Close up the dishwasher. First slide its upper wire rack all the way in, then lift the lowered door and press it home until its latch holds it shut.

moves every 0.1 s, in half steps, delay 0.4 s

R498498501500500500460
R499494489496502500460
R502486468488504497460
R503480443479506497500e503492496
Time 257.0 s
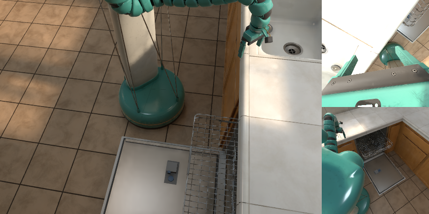C558 R595734465500600500417500444110e550676495

R504474422470508497460e505486497
R503472410464510495460
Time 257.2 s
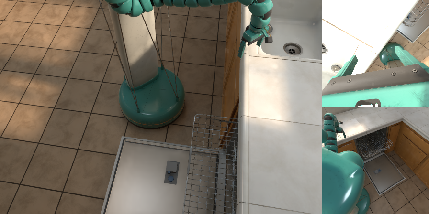C558 R595734465500600500417500444110e550676495

R501474402462510494460
R495478402461510497460
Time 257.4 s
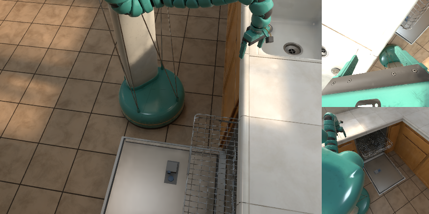C558 R596732461501600494416498446096e550677494

R490480402461512497460
R486484407462512494468
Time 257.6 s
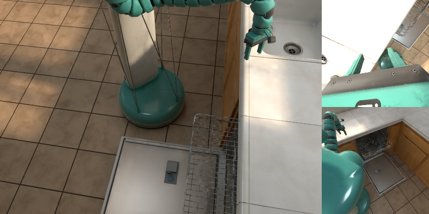C558 R596729452501599483414492449070e551675494

R480486408461510492500
R474488410463508492500
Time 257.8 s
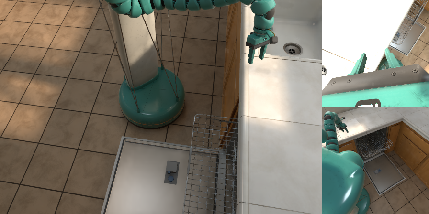C558 R597727441503595470412488454043e552677493

R468492411463508492500
R459492411462508490500
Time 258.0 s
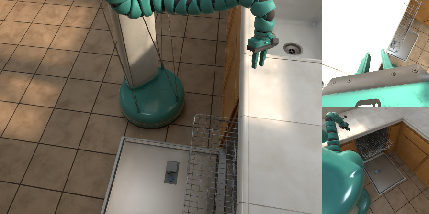C558 R596725431502590457410483460030e553682491

R453496412462506485500
R450494420465502484500
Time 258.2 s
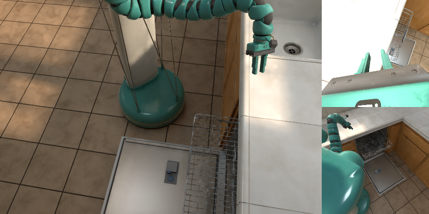C558 R594724422503583445408480465027e552688489

R448494434472498484500
R448496443477496485500
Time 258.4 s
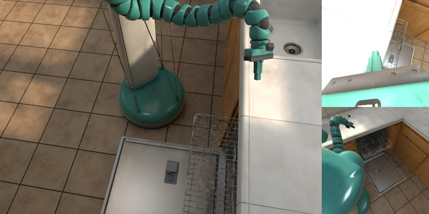C558 R591723414503578437407479469000e550695486

R447498446481494483500
R443500452484490481500
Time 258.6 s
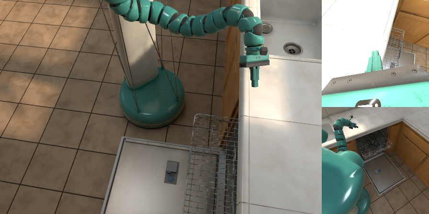C558 R585722403506566425405481475000e545705481

R441500456489488481500
R441502462491486482500
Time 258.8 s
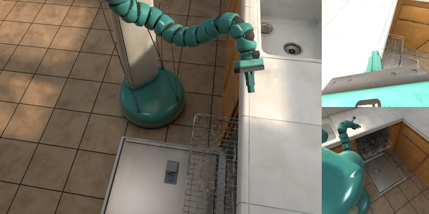C558 R581722398509560420404483476000e537713474

R441500466494484483500
R440500469497484484500
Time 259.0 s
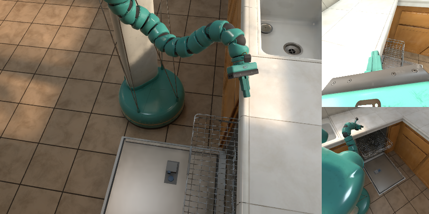C558 R575721390516551416404488475000e526720465

R436498469498484483500e390518438
R435498472500482482500e384516445
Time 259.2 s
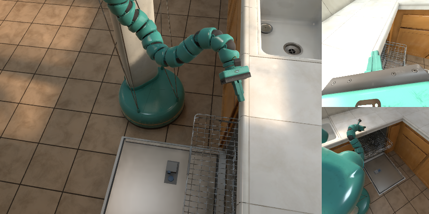C558 R568722386523547415405493470000e514724454

R430496474502482481500e378508450
R424496472502482481500e364498457
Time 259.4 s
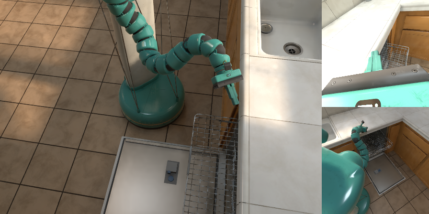C558 R562722383531543415406498465000e503727447

R418498473504480480500e355500466
R409496473505478478500e355516477
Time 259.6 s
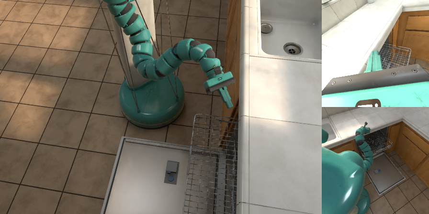C558 R558722381536541416408502461000e492730441

R405492477506476475500e361528488
R400492477506476475500e362522496
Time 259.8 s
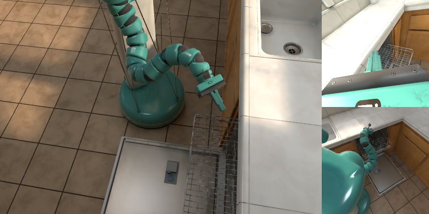C558 R550722378544539419411508455000e479731435

R398494478506478475500e370528507
R406494481504482476500e395536513
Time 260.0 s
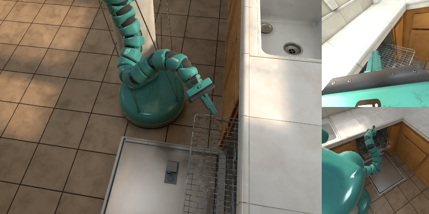C558 R540723374554537424416516448000e464731432

R427494487502486481500e427534511
R452494492500492487500
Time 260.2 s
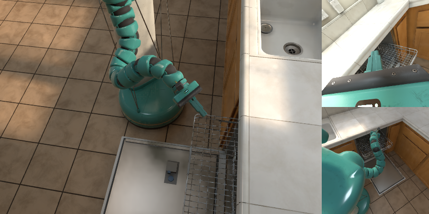C558 R530723372563534430423524441000e450733430

R476496496
hold
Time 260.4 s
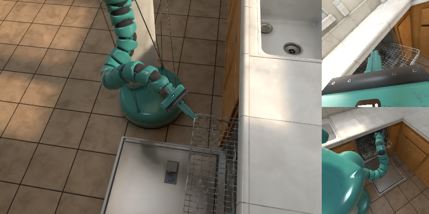C558 R519723370571529436430531436000e436735431

hold
hold
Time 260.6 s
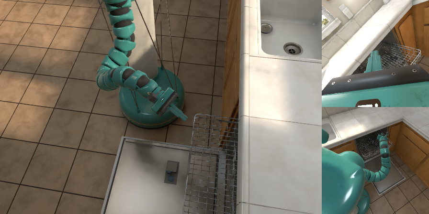C558 R514722369575526439434535434000e428739432

hold
hold
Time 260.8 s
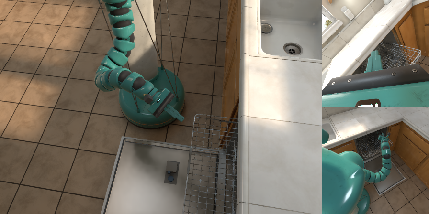C558 R511722368576524440436537433000e426741432

R502496504
hold
R500496504
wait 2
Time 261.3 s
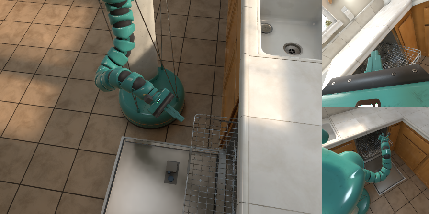C558 R511722368576524440435537433000e426741432

hold
hold
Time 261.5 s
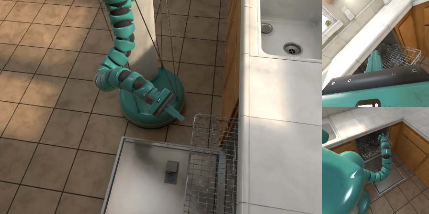C558 R511722368576524440435537433000e426740432

R502504504
R502510504e500514500
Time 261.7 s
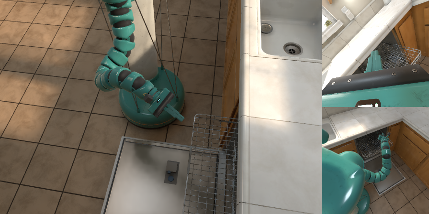C558 R511722368576524440435537433000e426740432

R501516502e499522498
R501522502e499528498
R501530502e498532501
R500536504e498540501
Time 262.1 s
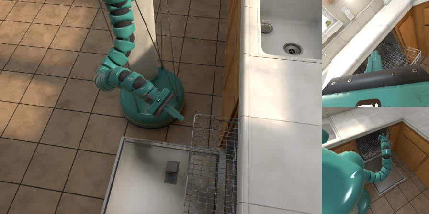C558 R511722368576524440435537433000e426741432

R499542503e498548501
R501548502e498552501
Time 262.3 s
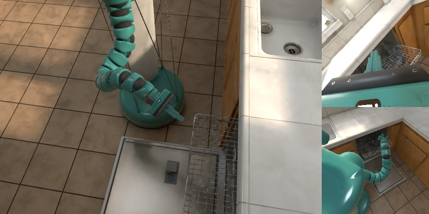C558 R511724369576524440435537433000e426743432

R501554502e499554503
R502556504e498556505
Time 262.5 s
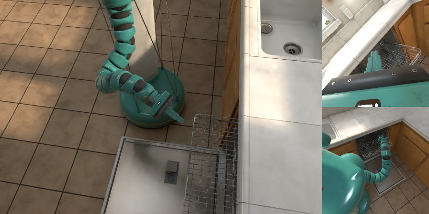C558 R511728368576524440435537433000e426746432

R501550502e499554503
R501546502e498550501
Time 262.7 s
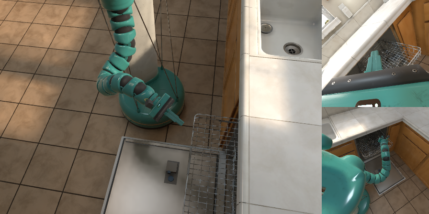C558 R511732369576524440435537433000e426751432

R499542503e498546501
R500538504e498544501
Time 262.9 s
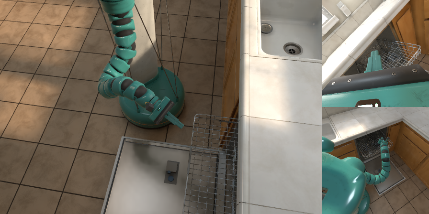C558 R511738368576524440435537433000e426756433

R501538502e499544498
R501542502e499546498
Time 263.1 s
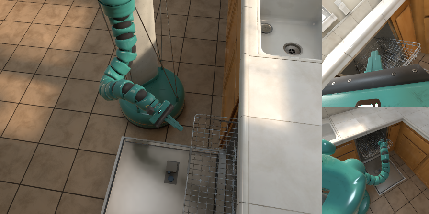C558 R511744368576524440435537433000e426762433

R501544502e498548501
R501544502e498548501
